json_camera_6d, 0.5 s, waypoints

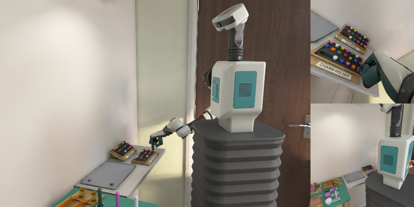R -12 291 1545, -21 96 18, -90 -26 33, 0, tips 21 44 80, 17 46 124, 6 44 75, -10 40 66, -22 39 59. Base. Camera 1445, 0 -98 -19
{"arm": {"position": [-0.012, 0.291, 1.545], "rotation": [-0.369, 0.092, -0.925, -0.905, -0.263, 0.335], "gripper": 0.000, "thumb": [0.021, 0.044, 0.080], "index": [0.017, 0.046, 0.124], "middle": [0.006, 0.044, 0.075], "ring": [-0.010, 0.040, 0.066], "little": [-0.022, 0.039, 0.059]}, "base": [0.000, 0.000, 0.000]}

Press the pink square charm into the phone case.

{"arm": {"position": [-0.008, 0.306, 1.551], "rotation": [-0.370, 0.092, -0.925, -0.905, -0.261, 0.336], "gripper": 0.000, "thumb": [0.021, 0.044, 0.080], "index": [0.017, 0.048, 0.125], "middle": [0.006, 0.044, 0.075], "ring": [-0.010, 0.040, 0.067], "little": [-0.022, 0.039, 0.059]}, "base": [0.000, 0.000, 0.000]}
